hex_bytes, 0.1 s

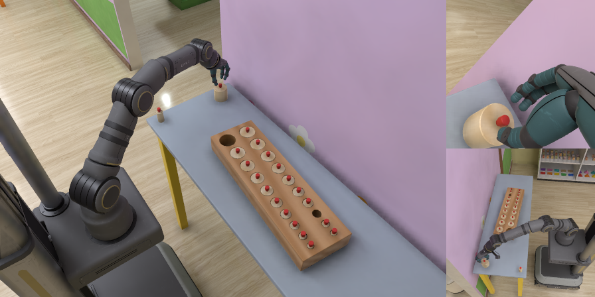R -46 852 1129, 0 100 0, 59 0 81, 33, tips 12 17 104, 21 62 106, 5 62 105. Base. Camera 939, -3 74 68, 100 4 0

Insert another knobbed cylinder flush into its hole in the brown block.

7FC800848800800800B1D7FE8528017F47B28008007BF801800800800
